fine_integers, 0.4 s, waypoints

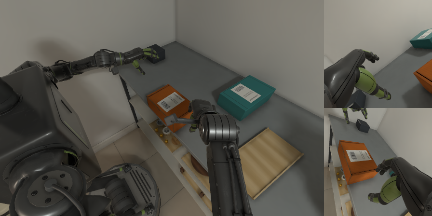R 434 -158 982, 4 26 -97, 69 70 21, 62, tips 15 9 125, 23 86 125, 6 85 125, -10 40 66, -21 39 59. L 496 225 998, 63 -15 -76, -74 18 -65, 94, tips 15 8 124, 24 -101 126, 7 -101 125, -10 -40 66, -21 -39 59. Base. Camera 183 -376 1428, 34 56 -75, 81 -58 -7
43436,-15792,98242,-11357,-28381,-3934,6151,1472,911,12453,2339,8595,12532,612,8529,12524,-1023,3989,6619,-2105,3925,5945,49623,22523,99799,-16140,20452,-7485,9351,1530,771,12426,2393,-10058,12559,673,-10102,12519,-969,-4024,6637,-2097,-3910,5928,0,0,0

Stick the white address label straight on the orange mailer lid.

42959,-17670,100104,-11285,-28423,-3852,7331,1478,254,12424,2335,9100,12556,608,9118,12505,-1031,3979,6620,-2102,3929,5903,49536,22442,99857,-16148,20451,-7498,9322,1526,722,12396,2390,-10073,12555,669,-10105,12515,-982,-4031,6552,-2155,-3918,5887,-46,23,0
